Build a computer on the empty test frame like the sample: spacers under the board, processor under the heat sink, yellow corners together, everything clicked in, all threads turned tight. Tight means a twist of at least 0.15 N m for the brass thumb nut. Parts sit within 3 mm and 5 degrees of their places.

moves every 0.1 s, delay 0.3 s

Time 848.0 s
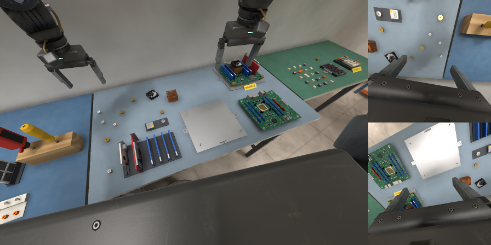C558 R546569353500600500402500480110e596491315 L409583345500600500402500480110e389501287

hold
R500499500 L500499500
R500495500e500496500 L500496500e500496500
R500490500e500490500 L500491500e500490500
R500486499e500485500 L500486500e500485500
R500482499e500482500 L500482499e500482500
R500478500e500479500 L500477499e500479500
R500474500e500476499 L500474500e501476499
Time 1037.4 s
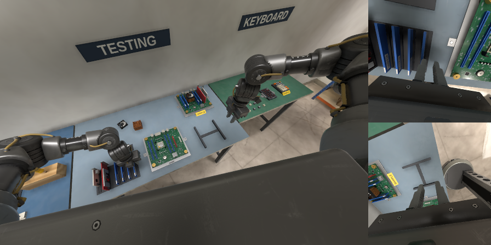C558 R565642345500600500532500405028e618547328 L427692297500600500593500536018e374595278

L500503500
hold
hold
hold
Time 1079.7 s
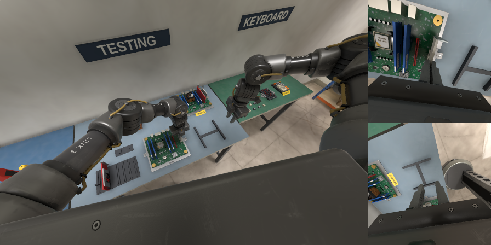C558 R565642345500600500532500405028e618547328 L496686341501600500592499540003e453587310

L500505500
L500506500
L500507500
L499509499
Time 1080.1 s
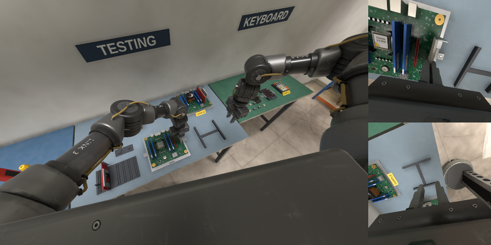C558 R565642345500600500532500405028e618547328 L495689341500600500592500540003e454588309

L499512499
L499514500
hold
hold
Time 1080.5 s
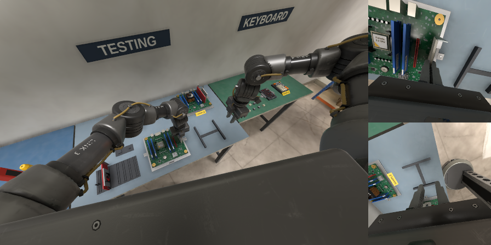C558 R565642345500600500532500405028e618548330 L496689342500600501592500540003e455589310

L499514499
hold
hold
L500515499499500499500
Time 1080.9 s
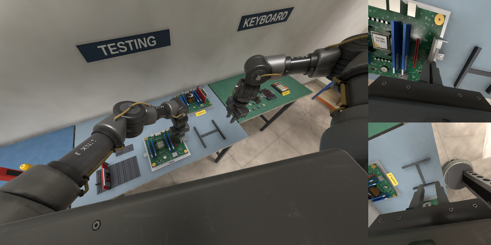C558 R565642345500600500532500405028e618548330 L495689342499600501592501540003e456589310

L500517499
L500518499499500499500
hold
hold
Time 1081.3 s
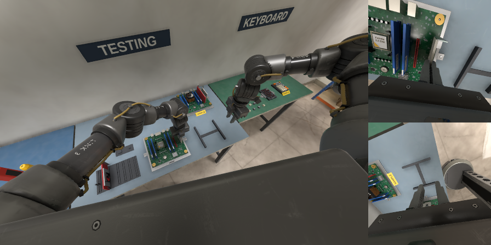C558 R565642345500600500532500405028e618548330 L496690342500600500592500540003e455589310

L500509499
L500502499499500499510
L500501499
L500500499
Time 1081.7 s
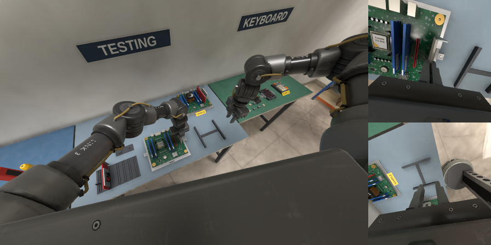C558 R565642345500600500532500405028e618548330 L496689342500600500592500540003e455589310

hold
hold
L500500500499499500500
hold
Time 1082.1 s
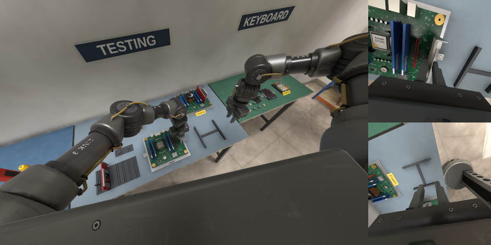C558 R565642345500600500532500405028e618547328 L495689341501600500592499540013e453589309

hold
hold
hold
hold
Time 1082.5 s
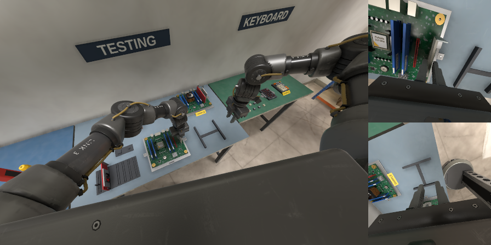C558 R565642345500600500532500405028e618547328 L495689341501600499591500540013e454589309

L500494499501501500500
L499486499
L497477499501501501500
L494474497
L488479493500500500500
